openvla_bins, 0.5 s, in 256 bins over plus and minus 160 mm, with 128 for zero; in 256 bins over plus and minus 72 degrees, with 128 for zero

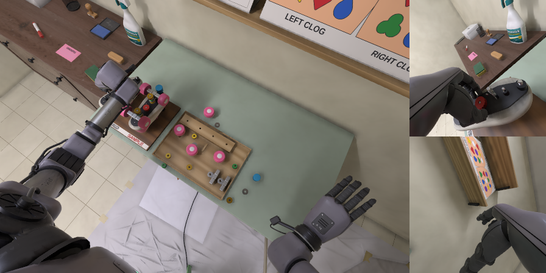R 369 165 547, 82 -18 54, 18 -82 -54, 96, tips 15 -12 123, 26 105 124, 5 106 125, -16 106 122, -40 102 103. L -371 -201 862, 1 36 93, 77 59 -23, 32, tips 15 -23 124, 23 -70 126, 5 -70 125, -11 -40 66, -27 -38 59. Base. Head 33 69. Camera 869, 0 -36 -93

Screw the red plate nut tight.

128 128 128 128 128 128 255 128 128 128 128 128 128 128 128 128 128 128 128 128 128 128 127 127 128 128 128 128 59 128 125 128 127 133 128 128 132 128 128 128 128 128 128 128 128 128 128 128 128
